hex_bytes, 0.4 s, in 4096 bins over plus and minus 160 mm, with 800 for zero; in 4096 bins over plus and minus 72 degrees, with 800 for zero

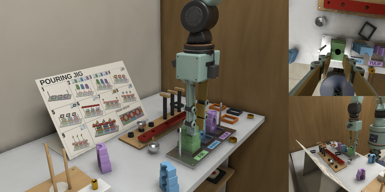R 157 341 679, 0 100 0, 69 0 72, 38. Camera 456, -1 32 95, 100 3 0

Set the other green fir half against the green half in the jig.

8037FE867800800800D62
